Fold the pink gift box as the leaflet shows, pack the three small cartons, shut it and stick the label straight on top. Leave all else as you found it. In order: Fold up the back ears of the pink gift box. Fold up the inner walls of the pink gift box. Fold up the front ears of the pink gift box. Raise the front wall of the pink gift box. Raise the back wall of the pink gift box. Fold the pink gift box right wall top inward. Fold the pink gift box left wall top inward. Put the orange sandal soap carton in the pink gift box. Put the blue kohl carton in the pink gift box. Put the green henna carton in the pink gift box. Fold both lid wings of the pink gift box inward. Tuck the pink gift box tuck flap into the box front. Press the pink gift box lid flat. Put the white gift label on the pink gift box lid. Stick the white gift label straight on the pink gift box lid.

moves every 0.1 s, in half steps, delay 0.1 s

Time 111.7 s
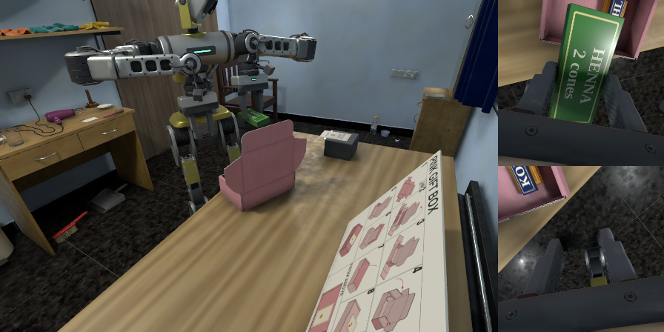C530 R459579442504600492412500453040e385522439 L498570458503599484416493446051e549527515

E378521
E363523
E362523
E376521
E402517
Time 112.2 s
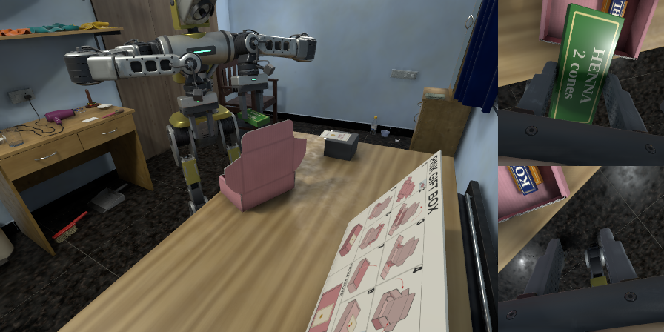C530 R459579442504600492412500453040e385522439 L498570458503599484416493446051e549527515

E438511
hold
hold
hold
hold
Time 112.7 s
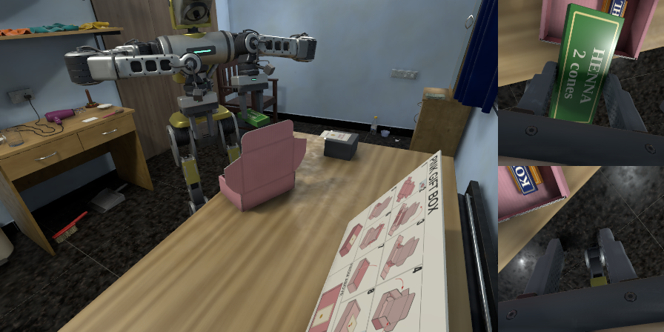C530 R459579442504600492412500453040e385522439 L498570458503599484416493446051e549527515

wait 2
L511530492
L522562485
L529584477
L528594470500498500500
L521600466
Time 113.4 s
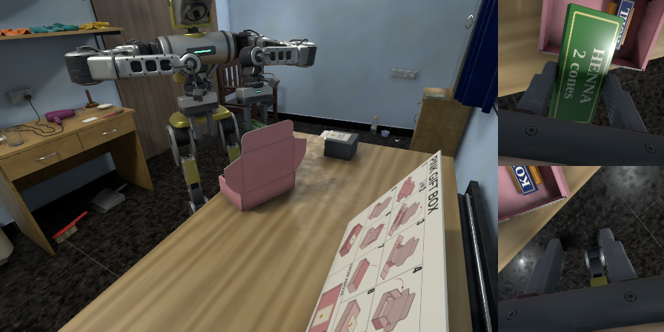C530 R459579442504600492412500453040e385522439 L502581455502599484416493446051e549533516

L516600463e481542492
L515600460498500499500e475538487
L514598462
L509598475
L503592490
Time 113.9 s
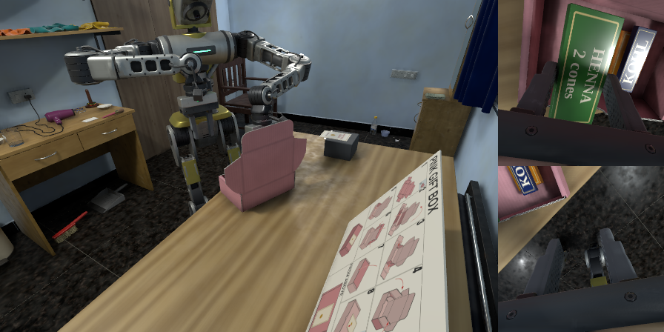C530 R459579442504600492412500453040e385522439 L507609445503599484417493445051e544545514

L501570498
L500544500
L501526498
L500518500500498500512
L500510500
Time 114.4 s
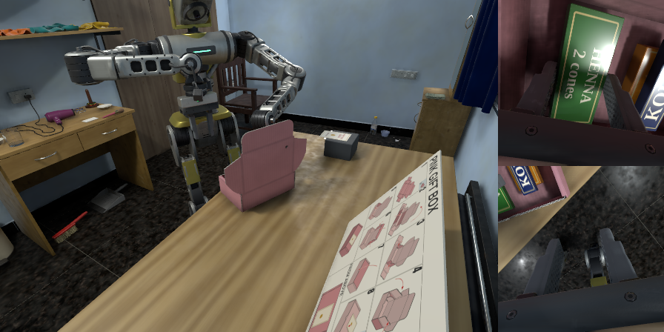C530 R459579442504600492412500453040e385522439 L508626443503599484417493445051e539553514

L500504500500500500500
hold
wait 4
L500498500
hold
hold
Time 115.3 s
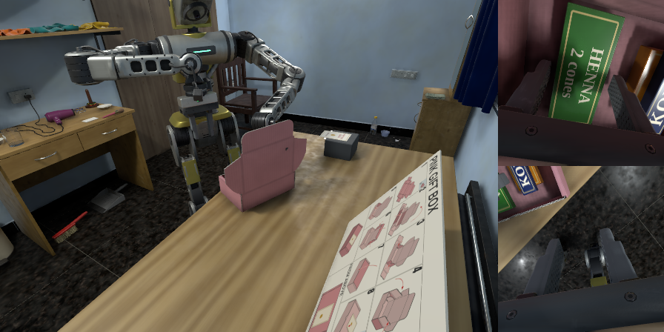C530 R459579442504600492412500453040e385522439 L508627443503599484417493445063e539554514

hold
R509494491498486492500 L496476503e508484498
R520488479496468482500 L495446504e520470502
R533476461494450474500 L497416510e527460505
R544468444491436466490 L503398515500502500500e534456514
